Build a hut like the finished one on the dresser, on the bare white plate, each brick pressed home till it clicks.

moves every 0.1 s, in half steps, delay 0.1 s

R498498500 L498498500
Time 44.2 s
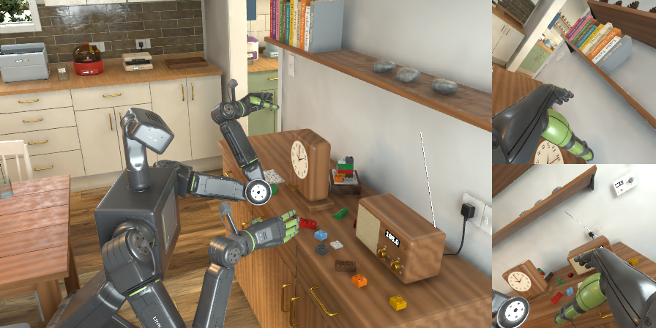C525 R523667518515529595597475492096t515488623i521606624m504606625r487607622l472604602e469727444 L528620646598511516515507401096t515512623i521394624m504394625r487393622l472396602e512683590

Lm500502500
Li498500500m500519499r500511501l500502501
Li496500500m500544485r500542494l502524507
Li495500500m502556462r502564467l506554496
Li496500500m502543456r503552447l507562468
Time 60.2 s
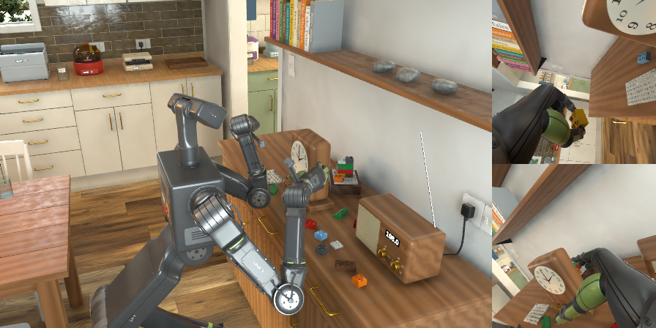C525 R554667595478529593593475529096t515488623i521606624m504606625r487607622l472604602e532727506 L505668674469573561435531431016t515476624i515435626m507455563r490457556l478458551e511711628

L539578534488522510500e453566516
L538578541486522509500e453558518
L536578543484524509500e453550524
L534576545484524509500e453544532
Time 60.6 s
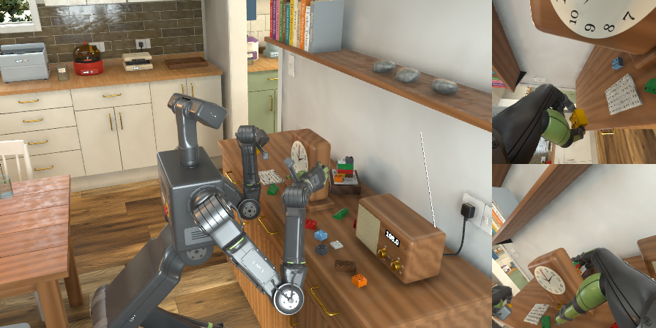C525 R554667596478529593592475529096t515488623i521606624m504606625r487607622l472604602e531726506 L514686682473576559422518441016t515476624i515435626m507455563r490457556l478458551e501724632

L532576547482524509500e452540542
L530576547482524509500e450536550
L528572545484524507500e448532550
L522562537486520505500e459524530
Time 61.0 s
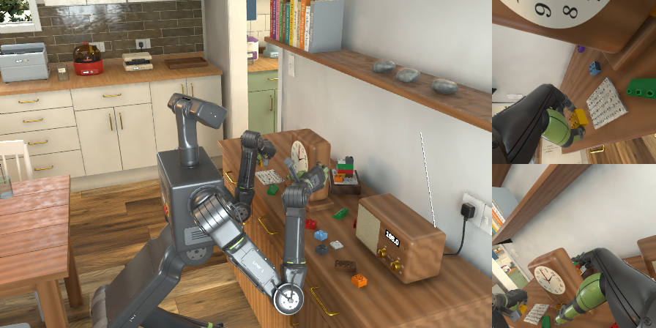C525 R554667596478529593593475529096t515488623i521606624m504606625r487607622l472604602e532727506 L522703692477582553411505454016t515476624i515435626m507455563r490457556l478458551e490732642

L515552529488516504500e472516509
L509540522492512502500
L505528514494508500500
L502514506
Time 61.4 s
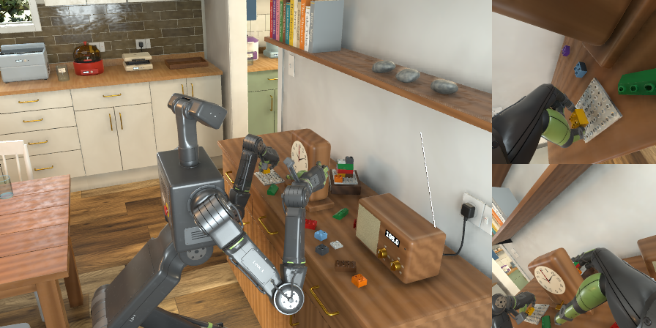C525 R553667596478529593592475529096t515488623i521606624m504606625r487607622l472604602e532727506 L525713696479585549407499462016t515476624i515435626m507455563r490457556l478458551e485735643

hold
hold
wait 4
L498496498
hold
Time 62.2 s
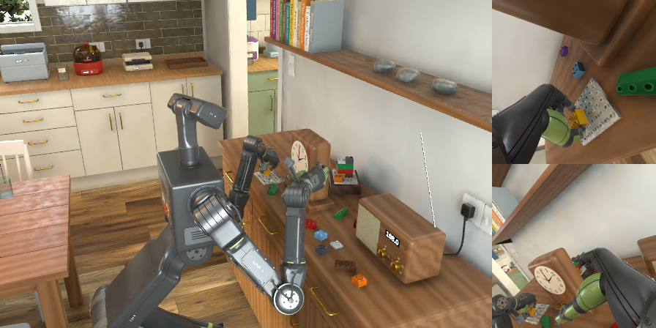C525 R554667596478529593593475529096t515488623i521606624m504606625r487607622l472604602e532727506 L525713697480585549407499462016t515476624i515435626m507455563r490457556l478458551e485736643

hold
hold
L496506496
L496512492500502500500
L496510492
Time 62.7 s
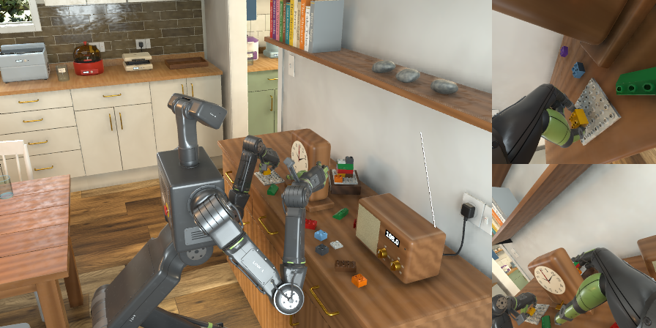C525 R554667596478529593593475529096t515488623i521606624m504606625r487607622l472604602e532727506 L525714696480585549407499463016t515476624i515435626m507455563r490457556l478458551e484737641

L498506496
L498504500
hold
hold
